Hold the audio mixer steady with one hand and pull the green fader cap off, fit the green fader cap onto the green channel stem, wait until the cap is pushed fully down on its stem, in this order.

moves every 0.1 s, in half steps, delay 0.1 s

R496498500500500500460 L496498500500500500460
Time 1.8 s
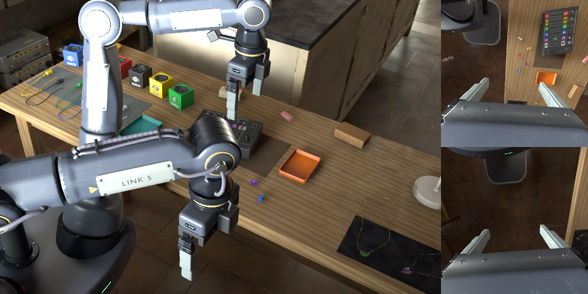C539 R502667385500600500551500586110e427617366 L521655483500600500551500586110e444610490

R498502514504504500460 L496500506500504500460
R501508536512512502460 L495504518500512500460
R504518564520518505500 L495510532500520500460
R505524586524522507460 L495516544500524500460
R507526600526524507460 L494520550500526500460
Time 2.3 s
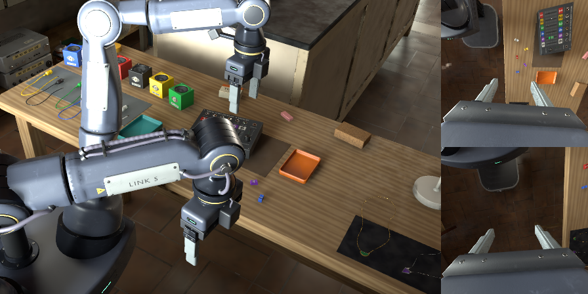C539 R503669395498600509559494581082e429618367 L520657487499600500559501580070e443610490

R508526608526526507460 L494524552500526498460
R508528608526526507460 L494526552500528498470
R508528610528526507460 L492530550500528500500
R508528610528524507469 L494532550502526500500
R510528610528524507500 L494534548502526500500
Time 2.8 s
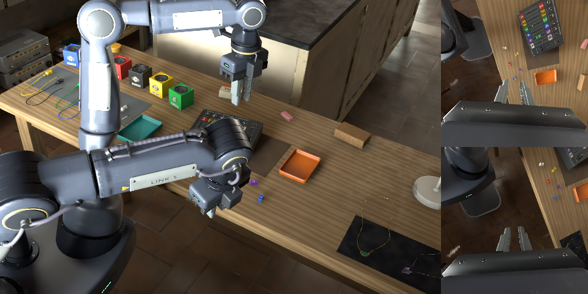C539 R506677423496594533576482562010e435621373 L520664501499600499577501564025e442610489

R510528608528526507500 L494536548500526500500
R510528612528526507500 L494538546500526500500
R512528610526526505500 L494538546500528498500
R514530611526526505500 L495538544500528498500
R514528609528526507500 L495540542502526500500
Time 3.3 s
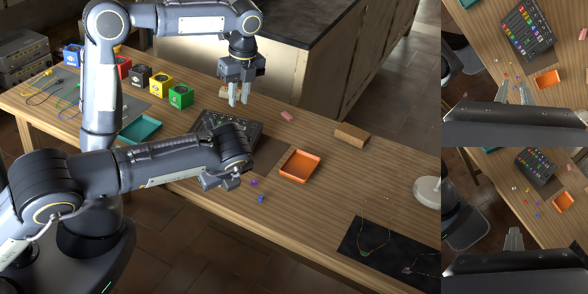C539 R510685454500583556590476536000e442627382 L519675514500600499591501541025e445610488

R514528607528526507500 L495540540502526500500
R514528605526526505500 L495542540500526500500
R514530607526526505500 L495542540500526498500
R516530607528526505500 L495544540500526498500
R518530605528526505500 L495544538502526500500
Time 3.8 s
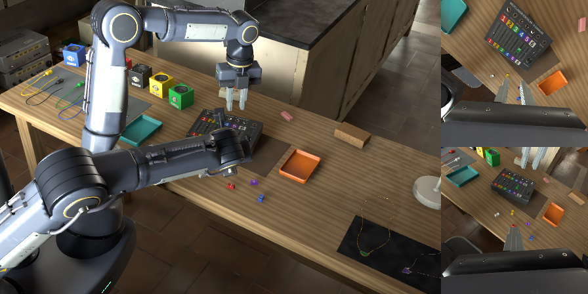C539 R513692479509570571597477511000e447633390 L518685523500600500598500521025e450610488

R518532605528526505500 L495546536500528500500
R519532603528526505500 L495546534500528500500
R521534601526526507500 L495546534500526498500
R523536601526526507500 L495548532502526498500
R525536595526526505500 L495546530502526500500
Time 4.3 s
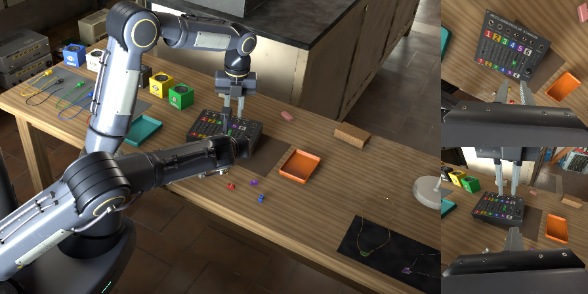C539 R519702509523552582597485482000e454649406 L518699534500600500600500495025e460612488

R525534585528526505500 L495544526500526500500
R524532573528526505500 L497540520500526500500
R522528559528526505500 L495534516500526500500
R519522543522522503500 L498526510500524498500
R515516529516516503500 L498518508500518498500
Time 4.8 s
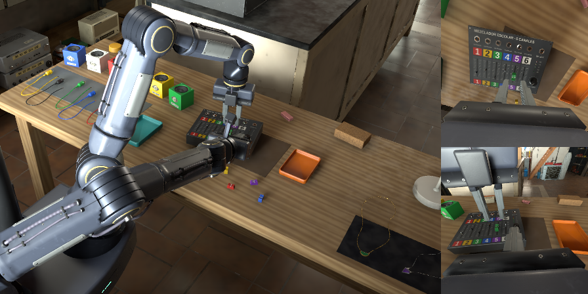C539 R526711527539535585591498459000e457667417 L517710539500600500596500472025e467615490

R508506514510510500500 L496508504
R502504506 L496502500500504500500
hold
hold
hold
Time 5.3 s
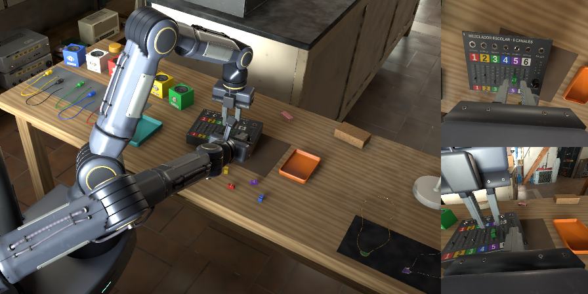C539 R527712529543531585589500455000e457671418 L517711539500600499595500468025e467616490

hold
R496498498
R494496496 L496496498
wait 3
R496508498 L496506498
R494516496 L494512496500500498500
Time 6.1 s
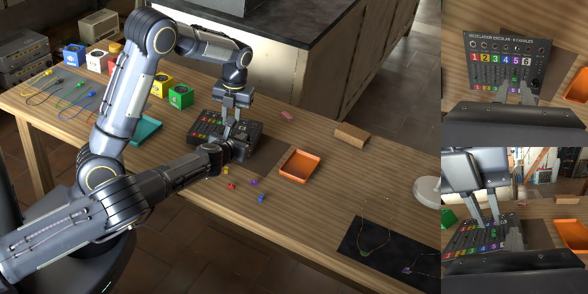C539 R527712528543531585589500455000e458671417 L517711539500600499595500468025e467616490

R494520496 L494520496
R496516496 L496520498
R496516498 L498520498
R496514498 L498518498
R496512498 L498514500
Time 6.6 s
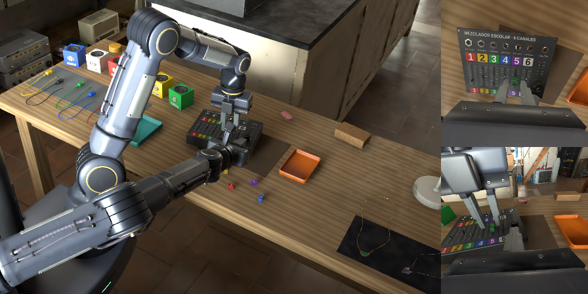C539 R526717528543531585589500455000e460675415 L517716539501600499595499468025e469617491

R496518498 L498508500
R496522498 L498504500
R496526498
R494528500 L498502500
R494528500
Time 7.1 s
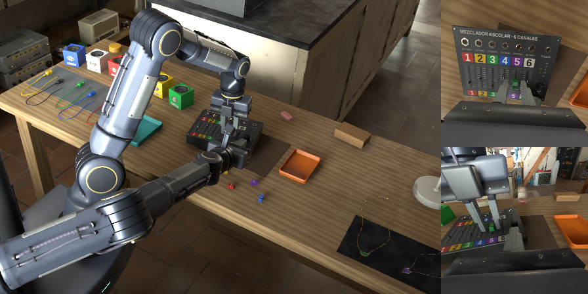C539 R527717528544529585589500455000e461677414 L516718539501600499595499468025e470617491

hold
hold
hold
hold
L502498500
L504498500500500500476
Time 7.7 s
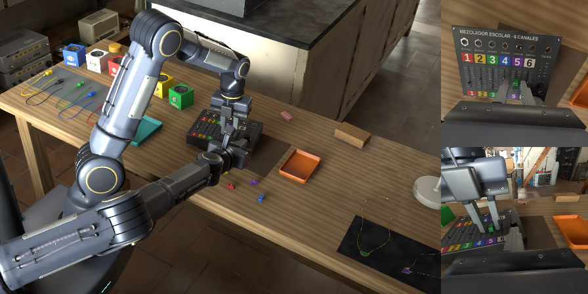C539 R527717528544528585589500454000e461678414 L516718539501600500595499468025e470617491

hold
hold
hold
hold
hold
